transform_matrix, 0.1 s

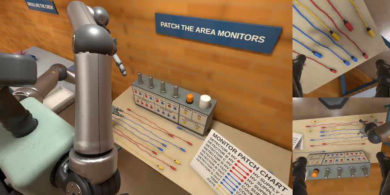R 477 96 655, 0 0 -100, 0 100 0, 126, tips 0 -76 145, 23 101 130, 0 74 147, -23 101 130. L 509 336 130, 9 29 -95, -71 69 14, 126, tips 0 76 145, 23 -102 129, 0 -74 147, -23 -102 129. Base. Camera 53 -466 1071, 56 48 -68, 59 -80 -9
right matrix: -1.000 0.000 -0.002 0.477 0.000 1.000 -0.002 0.096 0.002 -0.002 -1.000 0.655; gripper: 0.126; thumb: 0.000 -0.076 0.145; index: 0.023 0.101 0.130; middle: 0.000 0.074 0.147; ring: -0.023 0.101 0.130
left matrix: -0.698 -0.710 0.091 0.509 -0.663 0.689 0.292 0.336 -0.270 0.143 -0.952 0.130; gripper: 0.126; thumb: 0.000 0.076 0.145; index: 0.023 -0.102 0.129; middle: 0.000 -0.074 0.147; ring: -0.023 -0.102 0.129
base: 0.000 0.000 0.000

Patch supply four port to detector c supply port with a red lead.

right thumb: 0.000 -0.075 0.145; index: 0.023 0.102 0.129; ring: -0.023 0.102 0.129
left matrix: -0.605 -0.780 0.161 0.530 -0.700 0.617 0.359 0.339 -0.379 0.105 -0.919 0.136; index: 0.023 -0.102 0.130; ring: -0.023 -0.102 0.130
